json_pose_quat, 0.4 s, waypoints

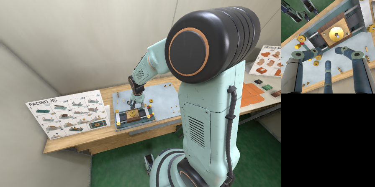R 389 127 142, 1 1 -100, 88 47 1, 42, tips 0 -29 146, 26 15 146, -24 14 146. Base. Camera 44 192 734, 59 -15 -79, -24 -97 0
{"arm": {"position": [0.389, 0.127, 0.142], "rotation": [0.000, 0.515, 0.857, 0.005], "gripper": 0.042, "thumb": [0.000, -0.029, 0.146], "index": [0.026, 0.015, 0.146], "middle": [-0.024, 0.014, 0.146]}, "base": [0.000, 0.000, 0.000]}

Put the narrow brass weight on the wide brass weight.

{"arm": {"position": [0.460, 0.007, 0.081], "rotation": [0.002, 0.515, 0.857, 0.003], "gripper": 0.044, "thumb": [0.000, -0.030, 0.147], "index": [0.026, 0.015, 0.147], "middle": [-0.026, 0.015, 0.146]}}
